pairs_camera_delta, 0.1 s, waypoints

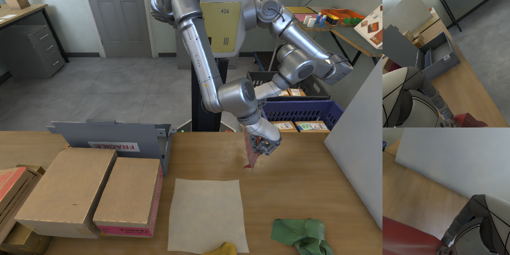R 223 75 645, -3 71 70, 95 23 -20, 0, tips 17 43 133, 18 59 134, 7 49 68, -11 47 60. L 242 -57 783, 0 72 69, 99 -8 8, 0, tips 17 -43 133, 18 -58 134, 7 -49 68, -11 -46 60. Base. Camera 682, -1 -72 -69

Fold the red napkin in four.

R: position x=-19 y=-2 z=+4 thumb thumb_x=+0 thumb_y=+8 thumb_z=-3 index index_x=+1 index_y=-8 index_z=-3 middle middle_x=+0 middle_y=+0 middle_z=+0 ring ring_x=+0 ring_y=+0 ring_z=+0 | L: position x=-19 y=-2 z=+4 rotation rx=-0.4 ry=+0.0 rz=-0.1 thumb thumb_x=+1 thumb_y=-9 thumb_z=-3 index index_x=+1 index_y=+7 index_z=-2 middle middle_x=+0 middle_y=+0 middle_z=+0 ring ring_x=+0 ring_y=+1 ring_z=+0 | base forward=+0 left=+0 turn_left=+0.0
